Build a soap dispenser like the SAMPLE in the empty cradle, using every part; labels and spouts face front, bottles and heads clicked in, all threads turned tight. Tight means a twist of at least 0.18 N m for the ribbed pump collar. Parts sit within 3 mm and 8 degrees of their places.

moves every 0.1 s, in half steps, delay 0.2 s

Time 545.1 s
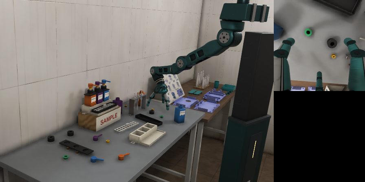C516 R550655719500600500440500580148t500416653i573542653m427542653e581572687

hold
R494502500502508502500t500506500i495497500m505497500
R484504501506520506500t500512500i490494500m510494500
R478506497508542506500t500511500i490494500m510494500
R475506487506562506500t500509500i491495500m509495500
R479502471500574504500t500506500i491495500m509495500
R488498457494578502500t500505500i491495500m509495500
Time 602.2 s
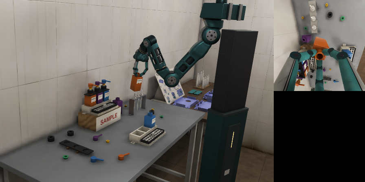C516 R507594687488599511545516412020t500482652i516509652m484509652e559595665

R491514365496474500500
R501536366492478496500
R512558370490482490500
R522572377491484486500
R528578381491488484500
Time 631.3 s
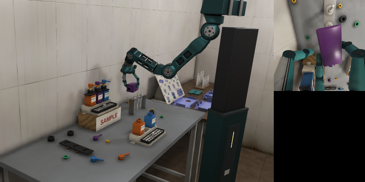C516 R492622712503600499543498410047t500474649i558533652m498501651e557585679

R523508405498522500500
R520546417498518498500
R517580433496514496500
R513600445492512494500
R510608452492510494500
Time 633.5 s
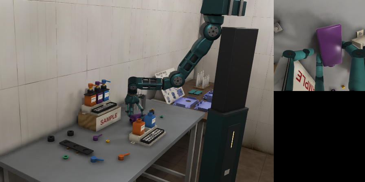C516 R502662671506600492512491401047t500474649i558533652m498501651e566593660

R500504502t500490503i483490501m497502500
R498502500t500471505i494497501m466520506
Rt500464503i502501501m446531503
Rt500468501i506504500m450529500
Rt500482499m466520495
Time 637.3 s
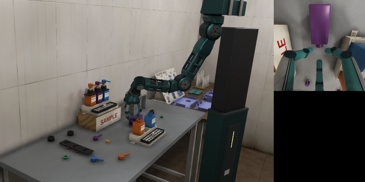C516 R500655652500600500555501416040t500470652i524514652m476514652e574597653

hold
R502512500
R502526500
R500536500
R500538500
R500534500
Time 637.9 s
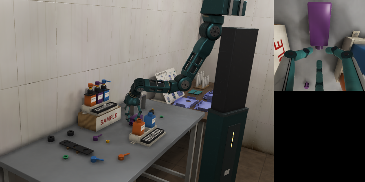C516 R500658652500600500555500416042t500471653i525515652m475515652e574597653

R500528500
R500516500498500500500
hold
R500500502500500500500
Rt500503500i498499500m502499500
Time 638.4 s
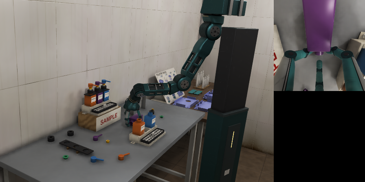C516 R500666652500600500555500416042t500471653i525515652m475515652e573596653

R500498500t500505500i496498500m504497500
Rt500505500
Rt500505500i496497500m504497500
Rt500501500i499499500m501499500
Rt500502499i498499499m502499499
Rt500503499i497498499m502499499
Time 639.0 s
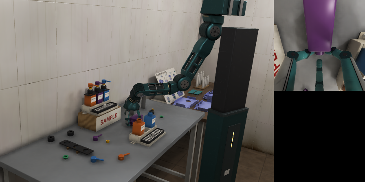C516 R500665652500600500555500416033t500476653i522513653m479512653e573596653

hold
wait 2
R502486504
R504470508
R507458516
R511452523
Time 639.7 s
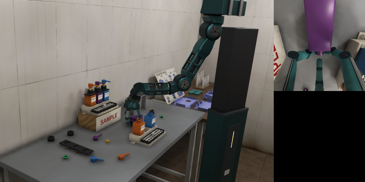C516 R501663653500600500555500416030t500477653i521512653m481511652e574597653

R517450529
R518450535
R522456541
R522462545
R524468549
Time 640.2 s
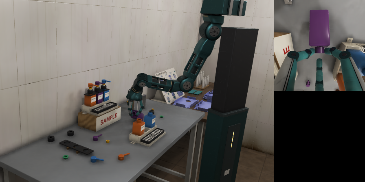C516 R504650660500600500555500416030t500477653i521512653m481511652e578599656

R524474551
R526484547
R524490545
R520494541
R518498535
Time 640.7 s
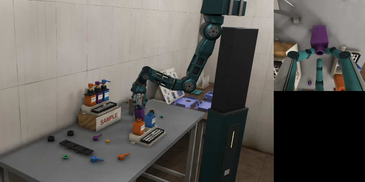C516 R511643673500600500555500416030t500477653i521512653m481511652e584601661

R515502529
R513504527
R511504521
R509504516t500501499i498499499
Rt500501500i499500500
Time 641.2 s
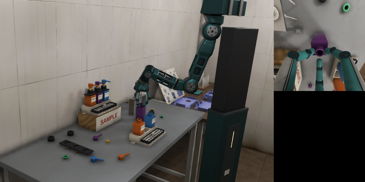C516 R515643682500600500555500416030t500477653i521512653m481511652e588602663

R502502504t500499500i501500500m499500500
Rt500499500i502501500m499501500
Rt500498500i502501500m498501500
Rt500497500i503501500m497502500
Rt500494500i504502500m495503500
hold
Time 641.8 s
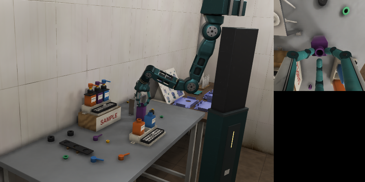C516 R516644684500600500555500416033t500475653i523513653m480512652e589602663

Rt500497500m496502501
hold
R500498500
R500488500
R500476500
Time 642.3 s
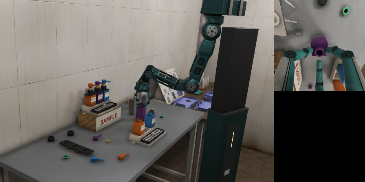C516 R516644683500600500555500416043t500470653i526515653m474515652e589602663

R500464500
R500460500
R500474500
hold
R500498500
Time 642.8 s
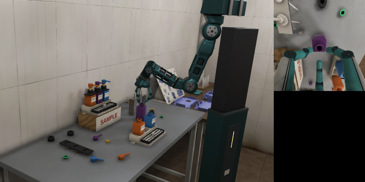C516 R516636683500600500555500416044t500470653i526515653m474515653e588602663

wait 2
R498500502
R498500504 B498500500
R496500506 B496500500
R494500508 B494500500
R494500510 B493500500
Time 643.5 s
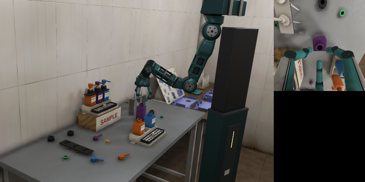C516 R516636684500600500555500416044t500470653i526515653m474515653e587602663

R491500512 B492500500
R489500513 B491500500
R487500517 B490500500
R487500519 B489500500
R485500519 B487500500
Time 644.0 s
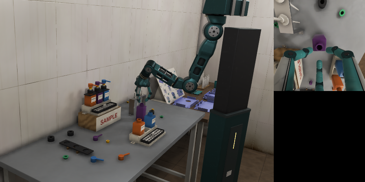C516 R516636683500600500555500416044t500470653i526515653m474515653e587601661

R485498521 B486500500
R485498521 B485500500
R483500523 B485500500
R481500525 B484500500
R481500527 B484500500
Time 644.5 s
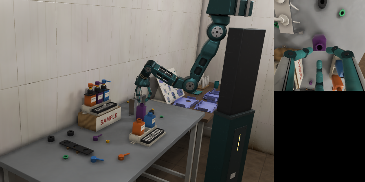C516 R516636683500600500555500416044t500470653i526515653m474515653e587600658

R481500527 B483500500
R481498527 B483500500
R481498525 B483500500
R481500527 B483500500
R481500527 B483500500
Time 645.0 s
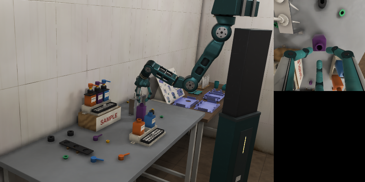C516 R516636683500600500555500416044t500470653i526515653m474515653e587597654

R481500527 B484500500
R483500525 B484500500
R483500523 B485500500
R483500523 B486500500
R483498523 B486500500
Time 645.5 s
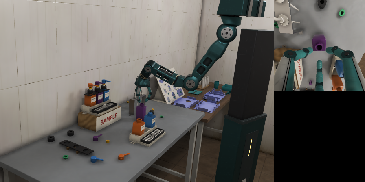C516 R516636683500600500555500416044t500470653i526515653m474515653e587594650

R485500521 B487500500
R487500517 B488500500
R489500515 B490500500
R489500515 B491500500
R489500513 B492500500
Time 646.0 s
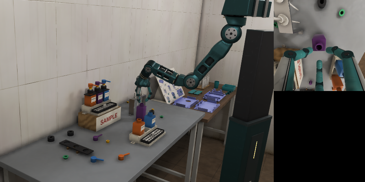C516 R516636683500600500555500416044t500470653i526515653m474515653e587591647

R491500512 B493500500
R494500508 B495500500
R496500506 B496500500
hold
hold
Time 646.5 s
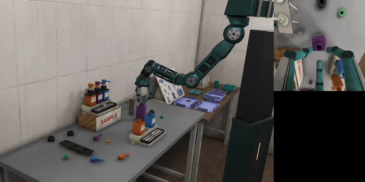C516 R516636683500600500555500416044t500470653i526515653m474515653e587590646

hold
R500498502500512500500t500501500i499499500
R502494504500528500500
R502490506500550500500
R504490508500566500500
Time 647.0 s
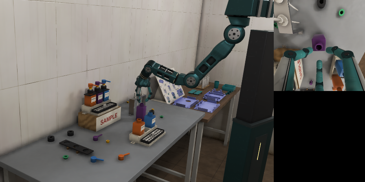C516 R516636683500600500552500415043t500470653i526515653m474515653e587589646

R502492510500570500500
R502500510500564498500
R502508508500544498500
R502514504500524500500
hold
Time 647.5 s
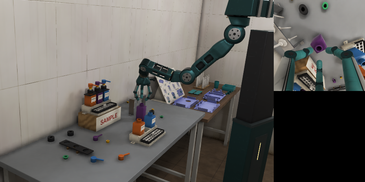C516 R517634685500600500500500400042t500471653i525515653m474515653e579584647

hold
hold
R500520500502502500500
R500538500
R500540500
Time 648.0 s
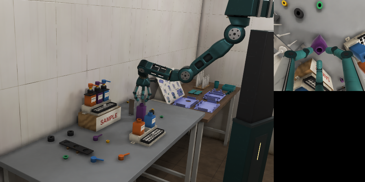C516 R517636686500600500489500401042t500471653i525515653m474515653e578582647

R500530500
R500516500
R502506500
hold
Rt500503500i497498500m503499500
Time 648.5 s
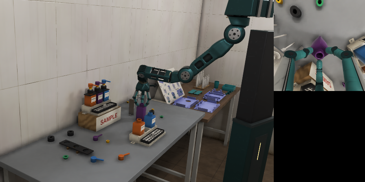C516 R517644686500600500488500401042t500471653i525515653m474515653e578582647

Rt500505500i495497500m504497500
Rt500505500
Rt500505500i495497500m505497500
Rt500505500i495497500m505497500
Rt500505500i495497500
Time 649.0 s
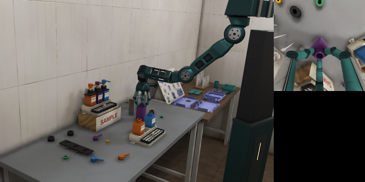C516 R517644686500600500488500401034t500475653i521512653m478513653e578582647

Rt500505500i495497500m505497500
Rt500501500i499499500m501499500
Rt500511495i485491492m515491492
Rt500522487i472484480m528484481
Rt500530481i464479470m536479471
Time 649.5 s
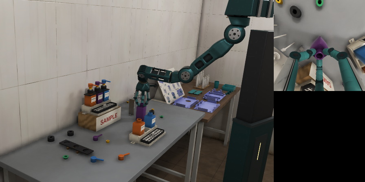C516 R517644686500600500488500401024t500480653i517510654m482511653e578582647

Rt500526484i467481474m533481475
Rt500520489i474485482m526485482
Rt500519490i474485483m526485483
hold
R500498500
R498490496500506500500
R498480490500516498500
